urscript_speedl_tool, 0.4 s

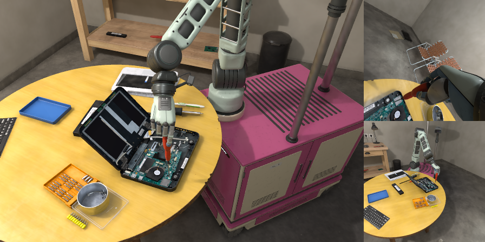R -38 582 600, -7 99 -9, 9 -8 -99, 2, tips 14 33 104, 16 62 108, 4 33 54, -8 32 49, -18 32 45. Camera 1523, 0 66 75, 100 0 0

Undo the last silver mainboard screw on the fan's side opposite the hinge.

speedl(in_tool([-0.006, 0.003, 0.001, -0.10, 0.09, -1.14]), a=5)
rq_move(255)
set_thumb([0.000, 0.000, 0.000])
set_index([0.000, 0.000, 0.000])
set_middle([0.003, 0.000, 0.000])
set_ring([0.000, 0.000, 0.000])
set_little([0.000, 0.000, 0.000])
